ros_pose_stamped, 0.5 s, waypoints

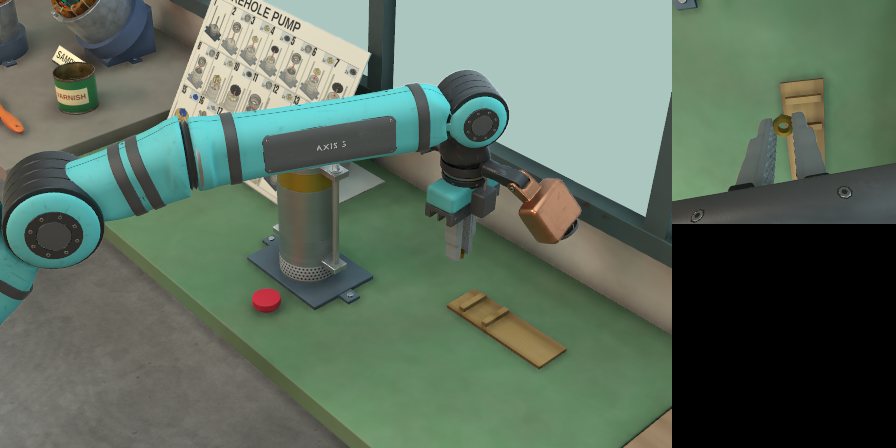R 943 -387 915, 0 -1 -100, 98 17 0, 16. Camera 85 -1229 1779, 50 66 -57, 80 -60 0
pose: {position: {x: 0.9426, y: -0.3868, z: 0.9150}, orientation: {x: 0.643, y: 0.766, z: -0.002, w: 0.002}}
gripper: {position: 0.0161}

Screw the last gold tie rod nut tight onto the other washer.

pose: {position: {x: 0.8646, y: -0.2822, z: 1.0402}, orientation: {x: 0.547, y: 0.837, z: -0.002, w: -0.002}}
gripper: {position: 0.0102}
